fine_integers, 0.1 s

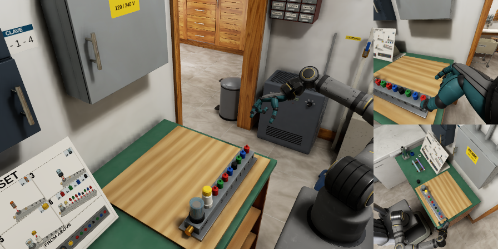R 379 -229 1007, 0 70 -72, 100 -3 -3, 41, tips 13 3 104, 13 76 106, 5 37 62. Base. Camera 113 639 1579, 47 -68 -57, -83 -55 -2
37894,-22904,100659,-17980,-17321,-6978,4072,1281,297,10435,1281,7587,10553,509,3670,6209,0,0,0

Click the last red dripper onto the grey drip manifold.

37571,-23835,101838,-16668,-18310,-6441,4078,1287,282,10433,1285,7601,10552,475,3681,6153,11,-11,4
